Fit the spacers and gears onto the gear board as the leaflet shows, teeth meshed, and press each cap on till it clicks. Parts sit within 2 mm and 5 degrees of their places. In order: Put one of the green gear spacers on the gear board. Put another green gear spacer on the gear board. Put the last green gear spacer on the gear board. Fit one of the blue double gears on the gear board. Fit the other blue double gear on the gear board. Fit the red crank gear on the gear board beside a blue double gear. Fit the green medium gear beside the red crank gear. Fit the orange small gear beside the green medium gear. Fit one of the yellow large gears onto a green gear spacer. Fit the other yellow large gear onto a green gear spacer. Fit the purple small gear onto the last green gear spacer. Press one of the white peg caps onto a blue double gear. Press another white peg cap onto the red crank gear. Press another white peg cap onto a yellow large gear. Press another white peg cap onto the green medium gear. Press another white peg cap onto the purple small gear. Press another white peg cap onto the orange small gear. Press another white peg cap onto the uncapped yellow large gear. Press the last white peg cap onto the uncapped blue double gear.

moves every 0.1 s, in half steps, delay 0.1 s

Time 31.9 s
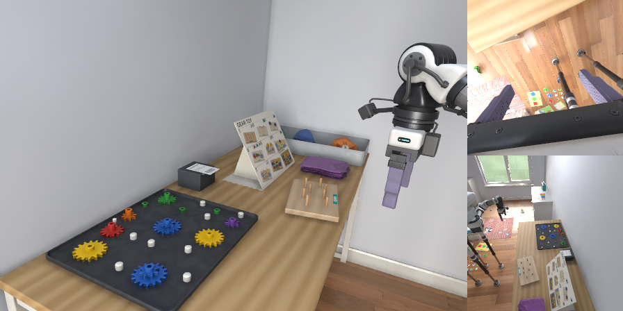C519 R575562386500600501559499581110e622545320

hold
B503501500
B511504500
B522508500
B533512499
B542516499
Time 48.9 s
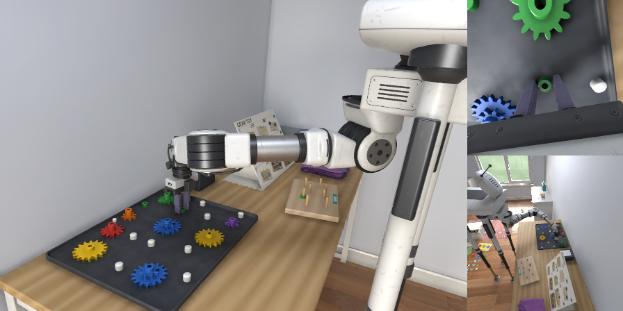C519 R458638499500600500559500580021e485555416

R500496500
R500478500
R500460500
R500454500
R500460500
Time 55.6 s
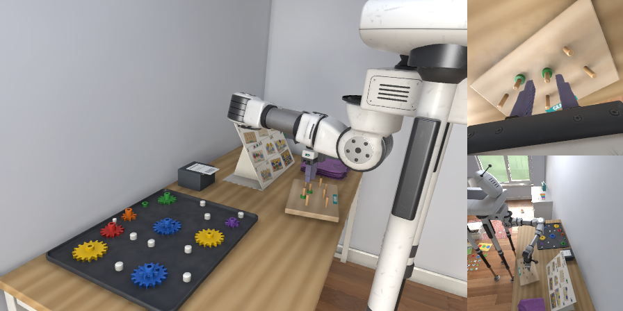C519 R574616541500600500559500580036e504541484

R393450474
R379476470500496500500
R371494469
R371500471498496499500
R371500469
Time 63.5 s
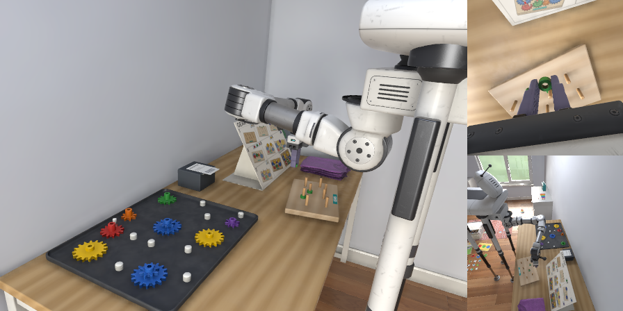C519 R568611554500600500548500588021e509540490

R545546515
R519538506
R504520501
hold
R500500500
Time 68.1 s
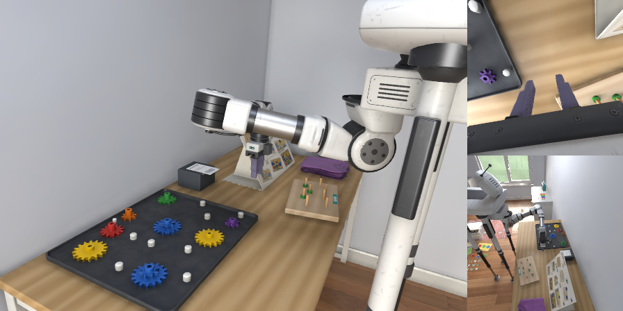C519 R516609515501600501548499588036e486536427

R387500422
R387500422
R387500422
R387500422
R387500422
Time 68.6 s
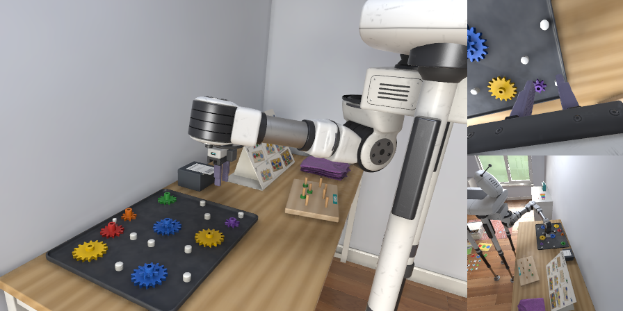C519 R485609494500600501548499588036e490537402

R389504422
R390518425
R399534432
R423556448
R448572466
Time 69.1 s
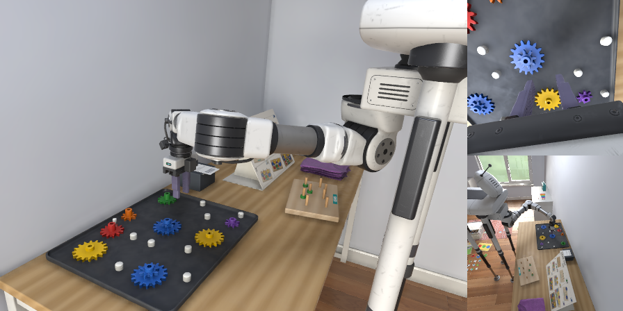C519 R456614474501600500548499588036e493542392

R474566483
R491546495
R498522499
hold
hold
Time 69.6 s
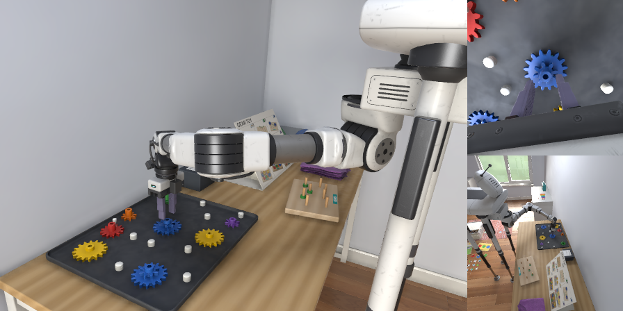C519 R451627470500600500548500588036e492548392

hold
hold
R499514504
R496526505
R496530505
R499524502
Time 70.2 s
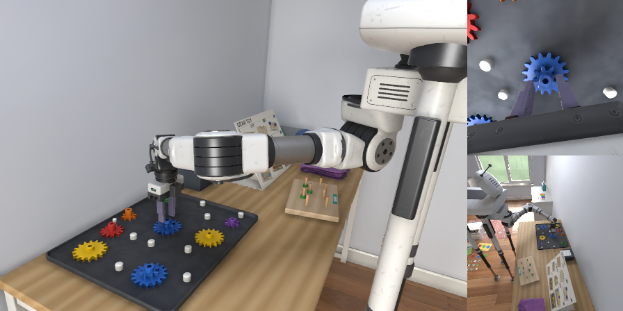C519 R450631471500600500548500588036e492550393

R500514500
hold
hold
R502500501500500500464
hold
R500500500
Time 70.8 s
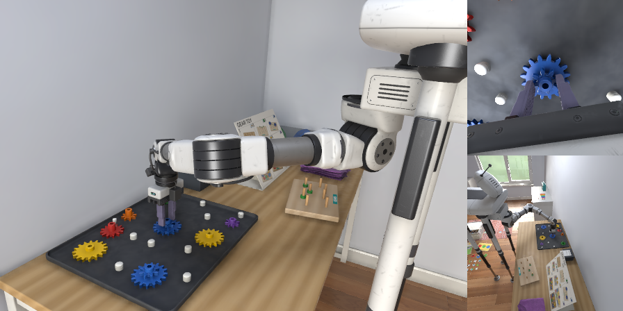C519 R450633471500600500548500588036e492551393

hold
hold
hold
R500496500
R500480500e501498496
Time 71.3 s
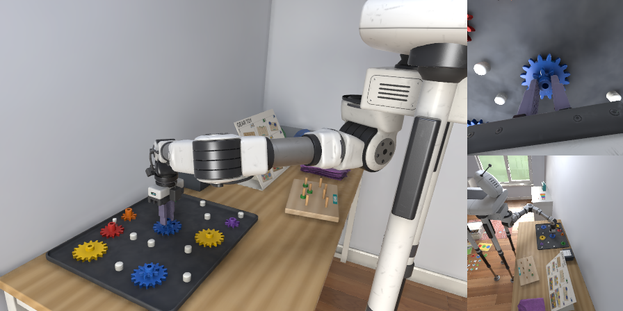C519 R450633471500600500548500588021e492551393

R500460500
R500454500
R500458500
R500476500
R500492500
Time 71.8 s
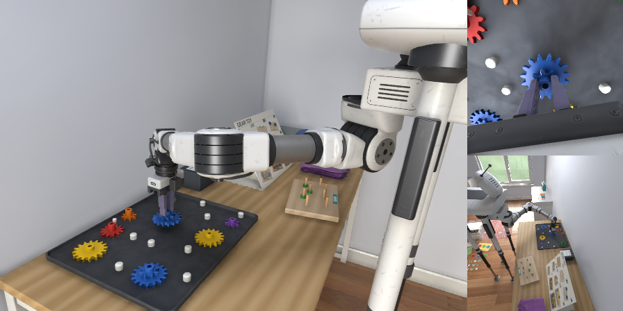C519 R450623471500600500548500588021e492547392

hold
hold
R502482501
R511462504
R536444512500502500500
R566440524500506500500
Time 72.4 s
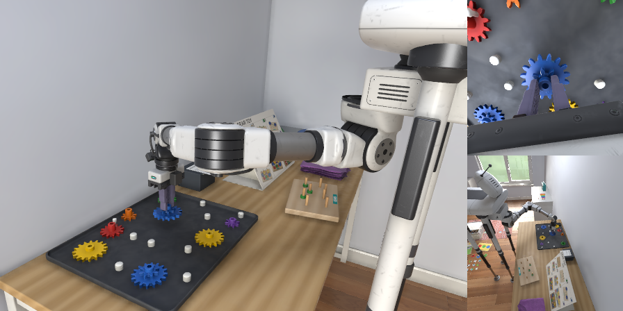C519 R452618472500600500548500588021e493543391

R596456535498510499500
R617476542499514497500
R626490547501516498500
R629498548501514498500
R629500548501514498500
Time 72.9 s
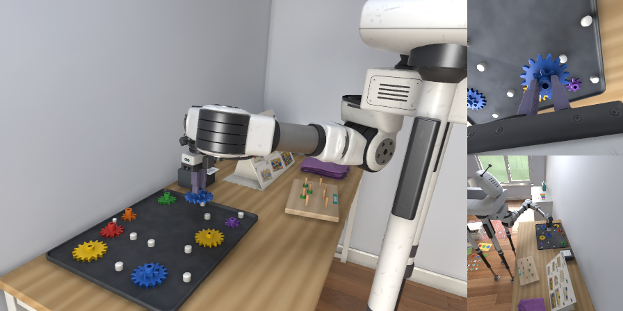C519 R481609482500600500558500582021e493537394

R629500550501514498500
R629500548500514500500
R627500548500514500500
R627500548501514498500
R627502548501514498500
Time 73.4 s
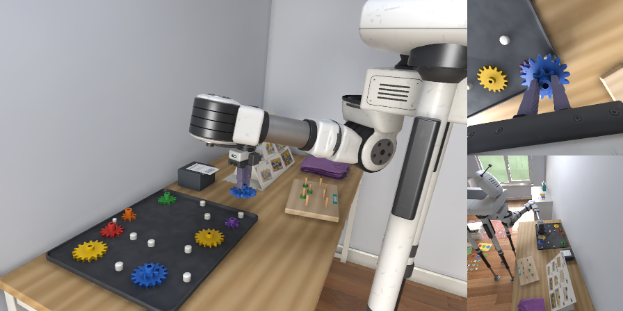C519 R516609495499600500568500574021e487535413

R627502548501514498500
R627500548501514498500
R627500549501514498500
R626504547501514498500
R612512542501514498500
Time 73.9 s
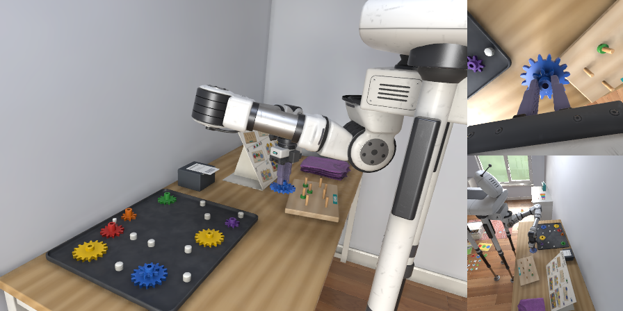C519 R551609508500600500577500564021e488535449

R593520536500512500500
R562526523
R532526511
R511516504
hold
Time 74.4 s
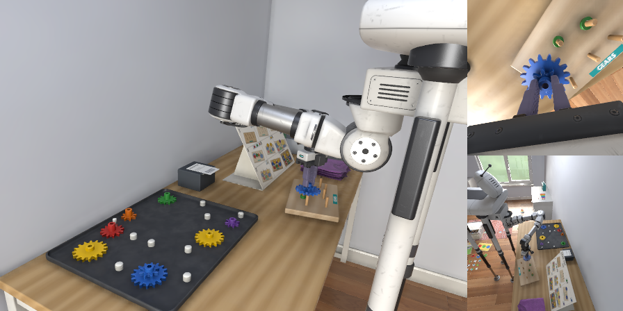C519 R569615514500600500581500559021e494538467

hold
hold
R499508502
R499516504503502499500
R499518502
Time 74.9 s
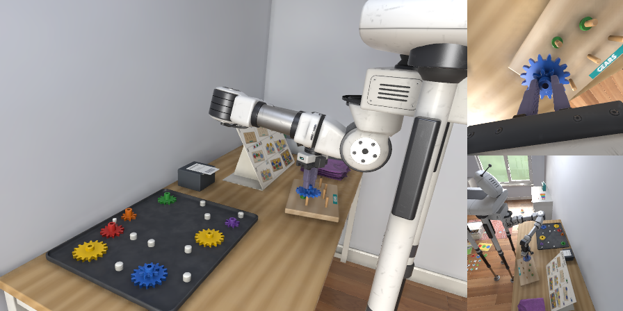C519 R569617515501600500581499558021e494539467

R498516499
R500520500
R500526500e501522504
R500530500
R500528500
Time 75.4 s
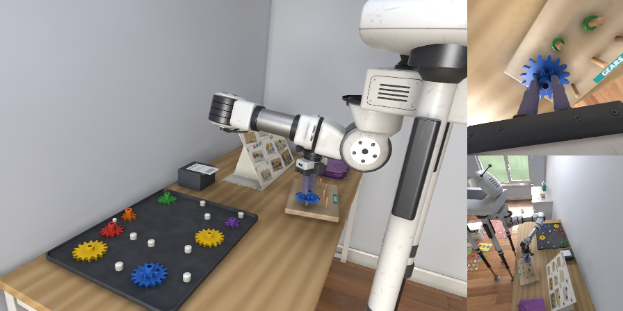C519 R569624515501600501581499558021e494544468

R500524500
R500520500
R500514500
R500510500
hold
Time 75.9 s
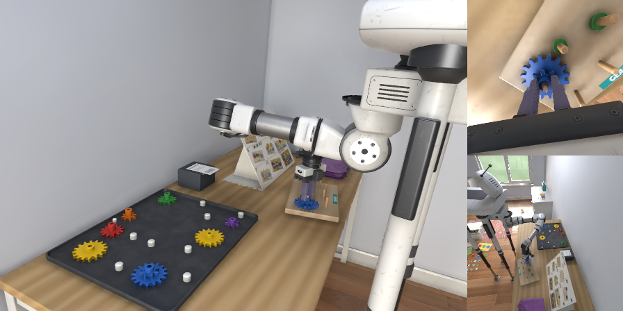C519 R569629515501600501581499558021e494546468

hold
R500500500500500500515
hold
hold
hold
hold
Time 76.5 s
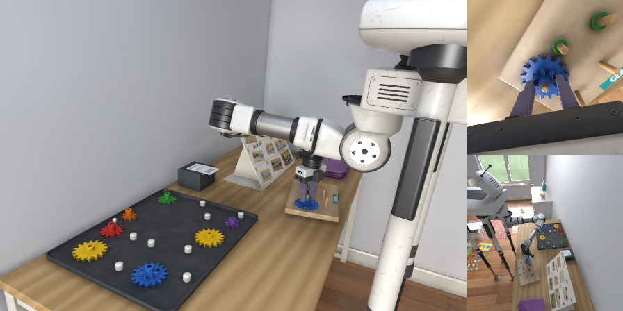C519 R569629515501600501581499558036e494546469

hold
R500482500
R496460499
R484434492
R466420482500498500500
R433430462500492500500
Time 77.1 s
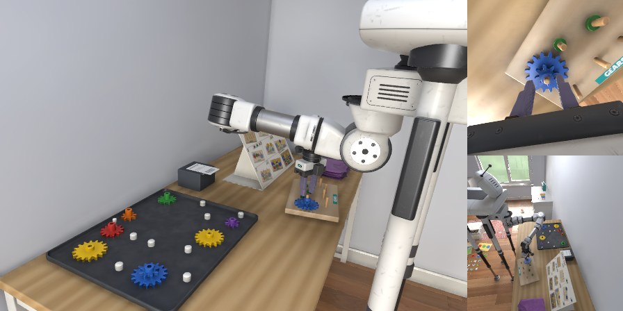C519 R567618514501600501581499558036e492538462

R402454446498486499500
R387478436498484499500
R384492431500484500500
R388498426500486500500e500502337
R390500420499488502500e517504345
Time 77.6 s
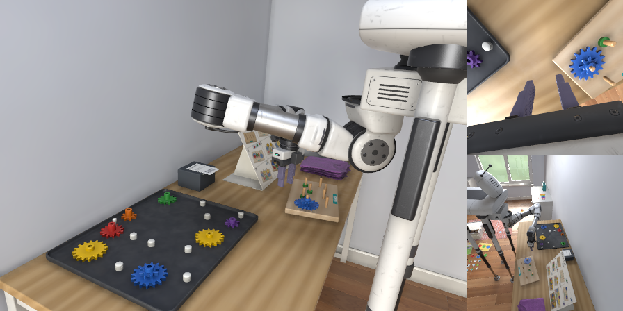C519 R539609498501600501573498568036e486534421

R394502415497488501500
R396500414497486501500
R399500411500484500500
R402500410500482500500
R403500408497482501500
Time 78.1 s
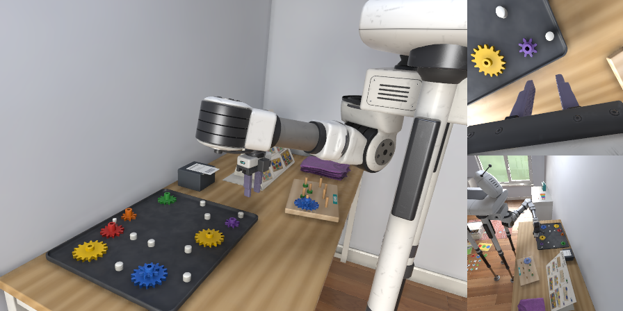C519 R510609475501600501564498577036e499534382

R403500406497484501500
R404500404497484501500
R404500404499484502500
R406500405499486502500
R406500405500486500500
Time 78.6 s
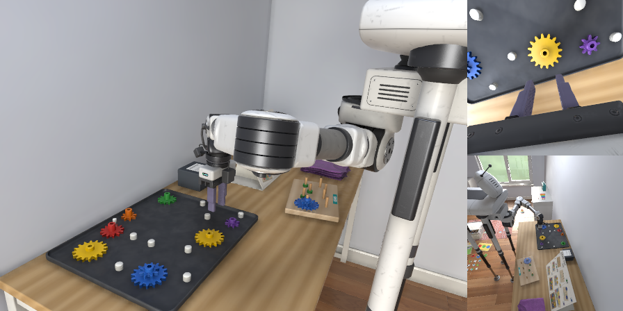C519 R484609449500600501551499586036e515535363

R404502404500486500500
R406504405497484501500
R409516408497482501500
R414534416499484502500
R435558436499490502500
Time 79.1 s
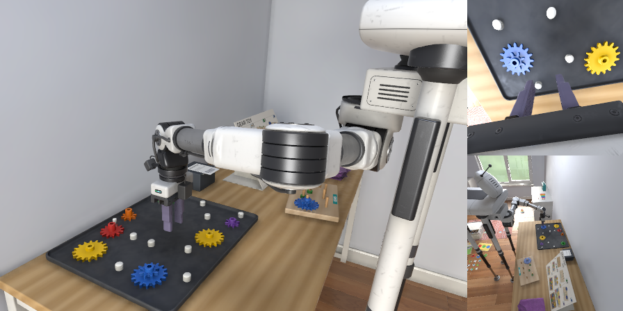C519 R459612423501600500538499592036e520539358

R459572459
R479564482
R491544497
R497522501
R500508500
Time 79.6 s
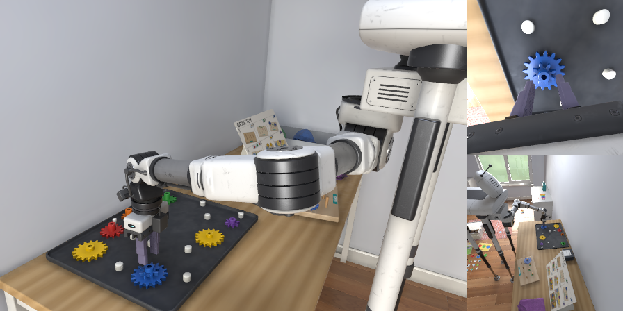C519 R451626415500600500535500594036e518546358

hold
hold
R501512498
R499524496
R499528497
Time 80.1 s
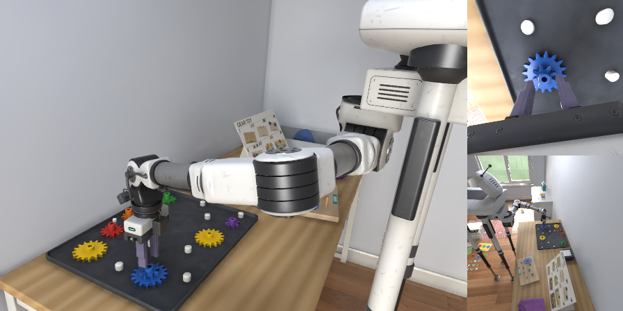C519 R451629414500600500535500594036e518548358

R500524500
R500516500
hold
hold
R500498500500500500464
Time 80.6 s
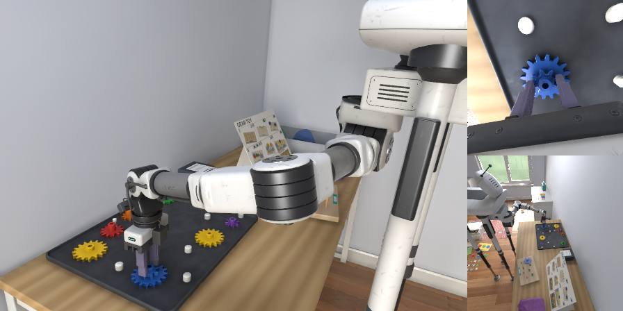C519 R451633414500600500535500594036e518549358

hold
hold
hold
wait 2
R500496500
R500480500
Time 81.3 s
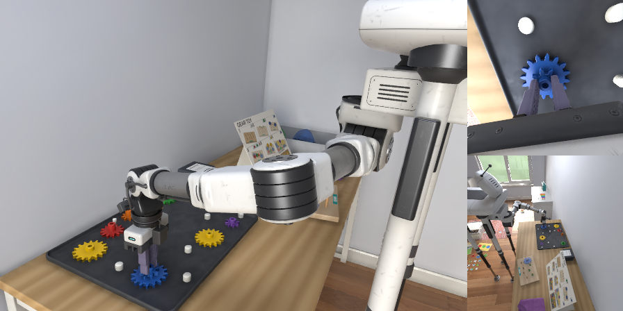C519 R451633414500600500535500594021e518549358

R500462500
R500454500e508484494
R502458501
R500476500
R500490500
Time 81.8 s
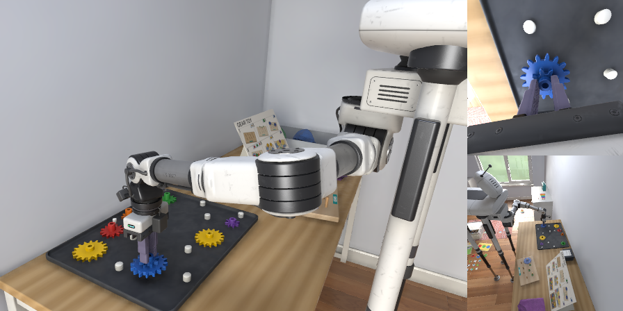C519 R451623414500600500535500594021e519545358

hold
hold
R501482503
R508462509
R526446528
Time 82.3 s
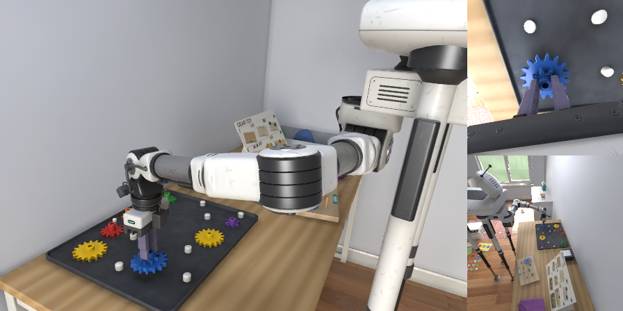C519 R451620415500600500535500594021e520543358

R550442551500504500500
R572456573500506500500
R589476587501508498500
R594492595501508498500
R596498598501508498500
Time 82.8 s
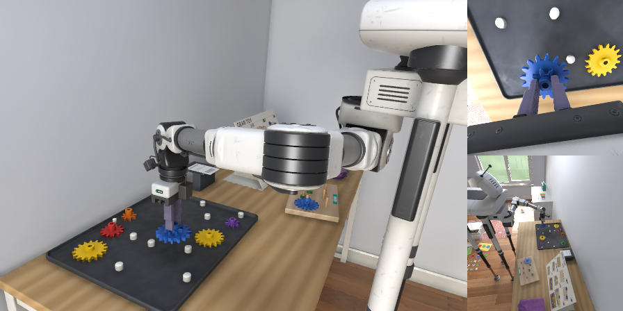C519 R468609432500600500540500592021e519535359

R596500598501508498500
R596500598500508500500
R596500598500510500500
R596500598501510498500
R596502598501508498500
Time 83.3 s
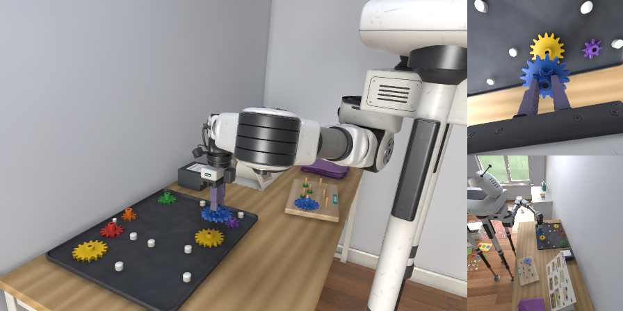C519 R495609459500600499547501588021e506533373

R596502598500508500500
R594500597500508500500
R594500597503508499500e440510626
R594500597503508499500
R596500598501508498500
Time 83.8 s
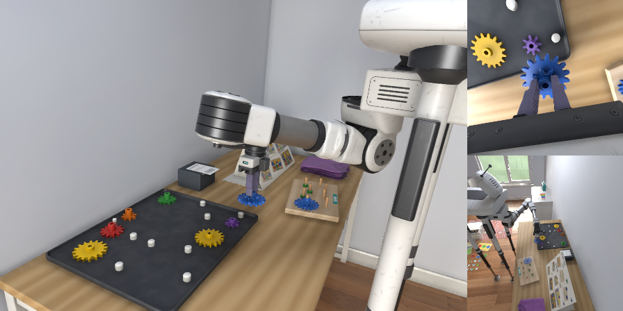C519 R521609485500600500553500585021e489533406

R596500598500508500500
R594500597500508500500
R594498597503508499500
R594498597503508499500
R593500599502508501500
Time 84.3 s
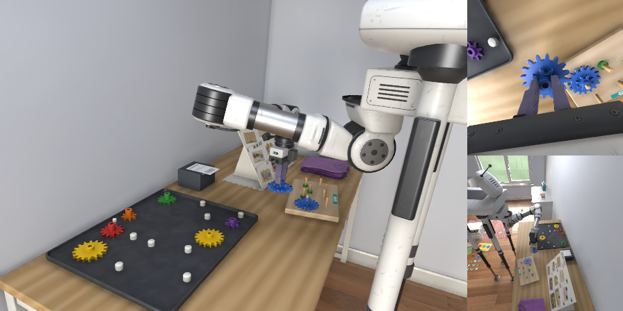C519 R547609512500600499559501580021e488534449

R595500600500508500500
R595500600501508498500
R595500600503508499500
R594500597503508499500
R592502597502510501500
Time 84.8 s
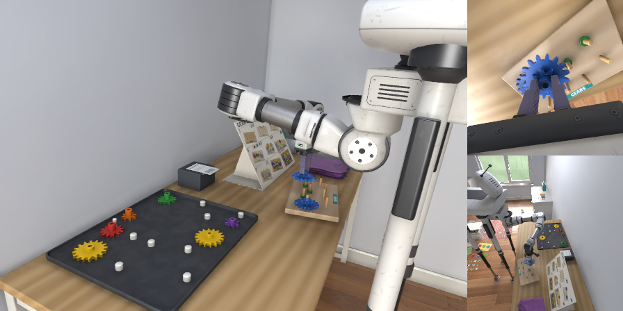C519 R573609538500600499565501576021e506537485

R582512589500508500500
R568520574501506498500
R543526548503504499500
R521526526
R507518511
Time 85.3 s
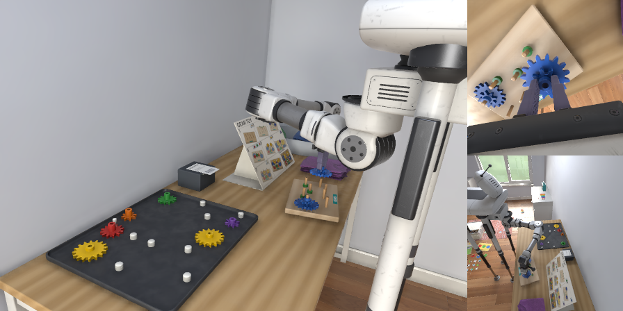C519 R591614556500600499569501572021e522542501

hold
hold
hold
R498506499
R501514498502500501500
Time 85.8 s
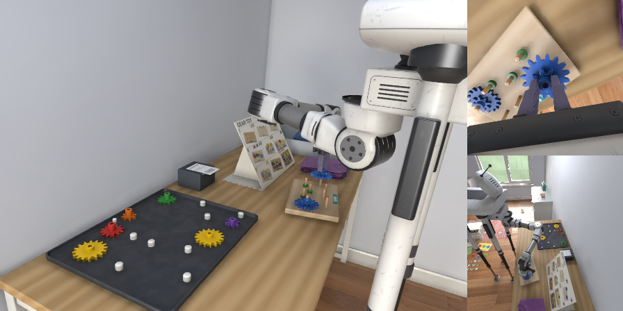C519 R592616557500600499569500572021e522542501

R501518498
R501518498
R500522500
R500526500
R500528500
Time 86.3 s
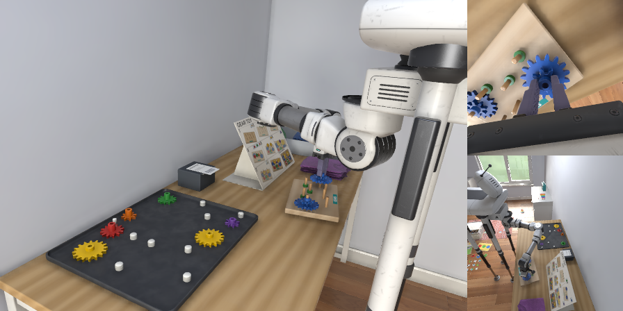C519 R592622557500600500569500572021e522545502

R500528500
R500524500
R500520500
R500514500
R500510500
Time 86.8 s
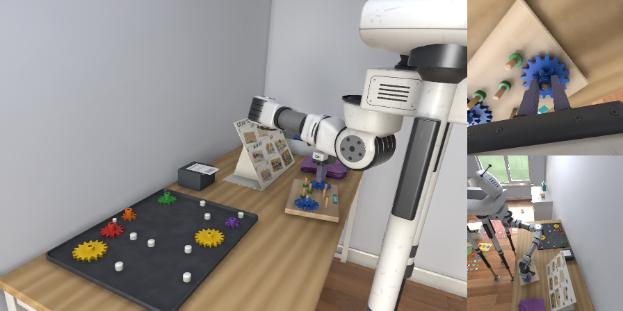C519 R592628557500600500569500572021e522548502

hold
R498502499
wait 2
R500502500501500498515
hold
R500502500500500500500
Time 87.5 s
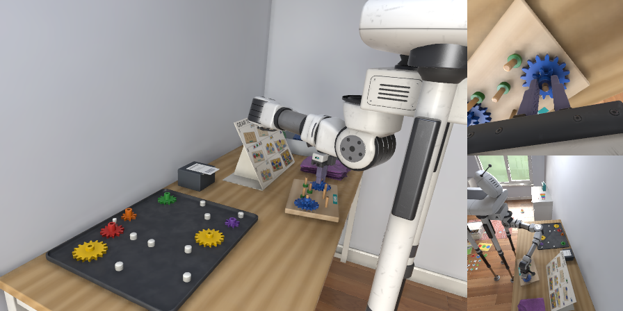C519 R592629557500600500569499572021e522549502

hold
hold
hold
R500480500
R498460499
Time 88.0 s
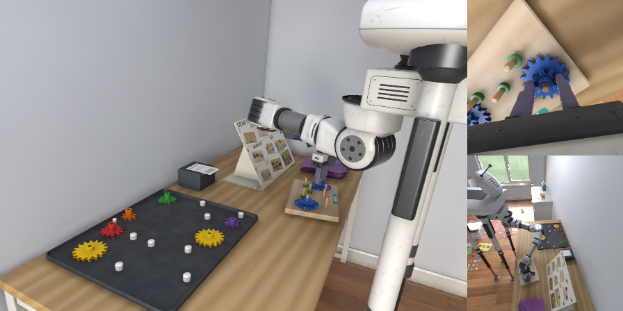C519 R592627557500600500569500572036e522548502

R485436493
R470422483500498500500
R441430469500480500500
R416452455498462499500
R396474446498452499500
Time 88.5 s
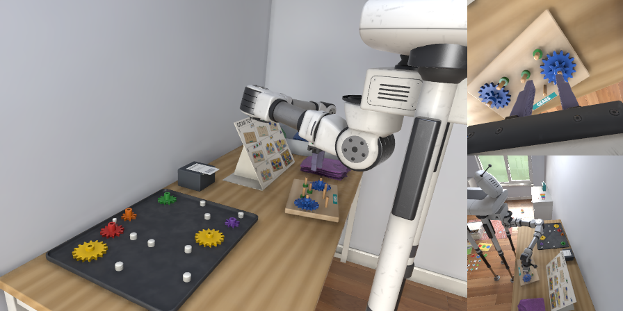C519 R580610551500600501558499581036e511538492

R388490439500450500500
R384498437500452500500
R384500437498454499500e436496391
R384500437497454501500
R384502437499454502500
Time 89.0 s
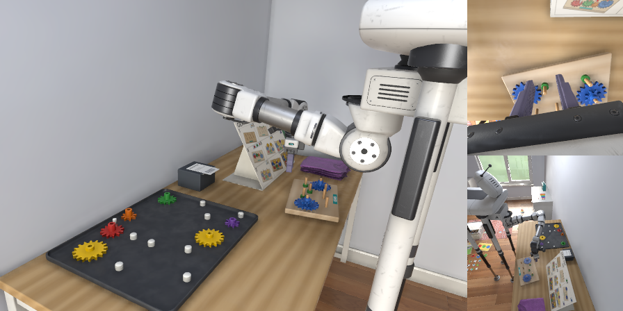C519 R548609534500600501517499599036e493534463

R384502437500454500500
R384500437498454499500
R384500437498452499500
R383500439499454502500
R383500439499454502500
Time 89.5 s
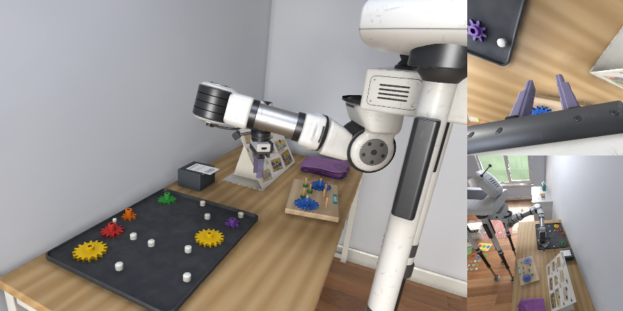C519 R516609517500600501473500596036e486532433

R384500437500454500500
R384500437500454500500
R384500437497454501500
R384500437497454501500
R383500439500454500500
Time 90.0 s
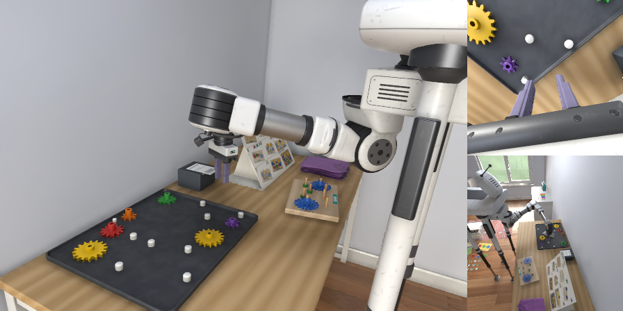C519 R484609500500600500435500576036e488532411

R383500439500452500500
R383500439499452502500
R383500439499454502500
R384500437500454500500
R384500437500454500500
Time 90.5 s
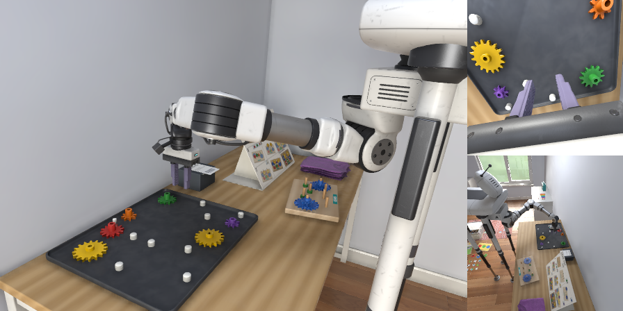C519 R453609483501600500409501540036e490534402

R383500439499454502500
R383502439499454502500
R385506440499452502500
R394520445499452502500
R408536454499454502500
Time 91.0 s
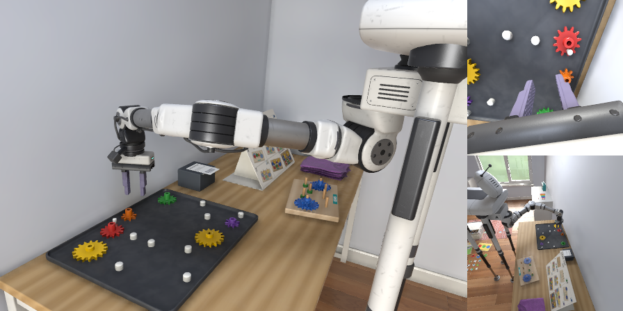C519 R422611467501600500400501497036e488539406

R431558466499472502500
R452572479499490502500
R475564492
R492544499
R499522502
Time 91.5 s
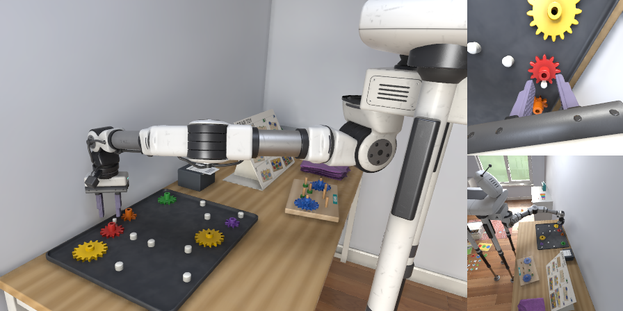C519 R411626461501600500401501483036e486550414

hold
hold
hold
R503508499
R506518496
